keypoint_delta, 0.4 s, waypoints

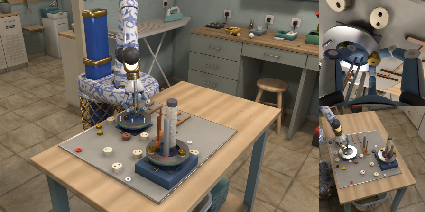R -98 648 1248, 8 98 -19, 79 5 61, 36, tips 0 -26 132, 22 13 133, -23 15 133. Base. Camera 1538, 1 45 90, 100 -1 0

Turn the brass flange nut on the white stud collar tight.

R506499532505500502498500496t500500500i500500500m500498499 B500500500
